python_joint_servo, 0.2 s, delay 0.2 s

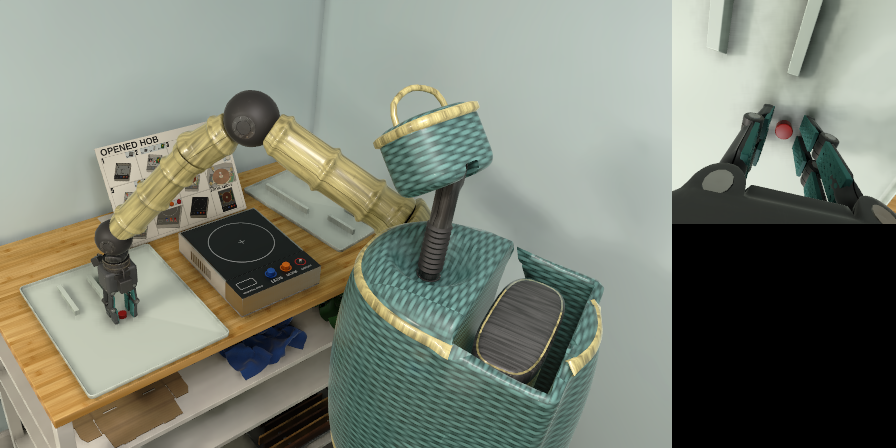R joints 123 -13 14 85 -8 -38 45, 807 38 26, 0 0 -100, -34 -94 0, 37. Torso joints 684. Base. Camera -215 926 1233, 37 -74 -57, -86 -50 10
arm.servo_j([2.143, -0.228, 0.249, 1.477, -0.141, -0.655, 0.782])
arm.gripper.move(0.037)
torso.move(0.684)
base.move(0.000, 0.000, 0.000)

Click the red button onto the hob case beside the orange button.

arm.gripper.move(0.000)
